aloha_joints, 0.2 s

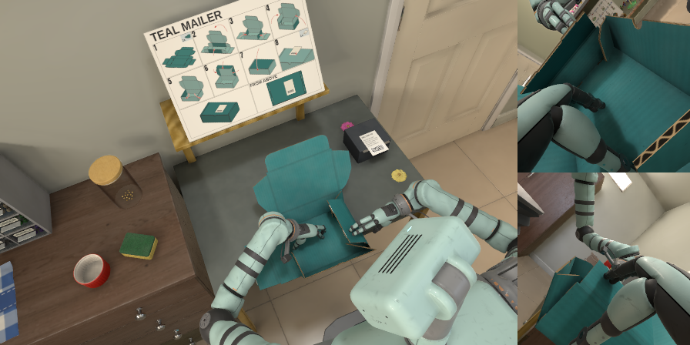R joints 20 47 -18 113 132 -69 -50, 388 -113 826, 1 62 -78, 1 78 62, 81, tips 13 -11 103, 17 88 105, 4 91 105. L joints 48 37 -41 105 96 -83 -9, 445 43 772, 1 -3 -100, -2 100 -3, 81, tips 13 10 104, 17 -84 106, 4 -90 104. Torso joints 179. Base. Camera 41 224 1876, 54 -10 -84, -35 -93 -12
[0.837, 0.642, -0.719, 1.826, 1.675, -1.446, -0.164, 1.00, 0.013, 0.010, 0.104, 0.017, -0.084, 0.106, 0.004, -0.090, 0.104, 0.341, 0.812, -0.321, 1.975, 2.307, -1.199, -0.878, 1.00, 0.013, -0.011, 0.103, 0.017, 0.088, 0.105, 0.004, 0.091, 0.105, 0.179, 0.000, 0.000, 0.000]

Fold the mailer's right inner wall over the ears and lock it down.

[0.833, 0.636, -0.726, 1.809, 1.669, -1.447, -0.172, 1.00, 0.013, 0.010, 0.104, 0.017, -0.088, 0.104, 0.004, -0.089, 0.105, 0.367, 0.834, -0.351, 1.987, 2.250, -1.185, -0.829, 1.00, 0.013, -0.011, 0.103, 0.018, 0.090, 0.105, 0.004, 0.092, 0.105, 0.178, 0.000, 0.000, 0.000]
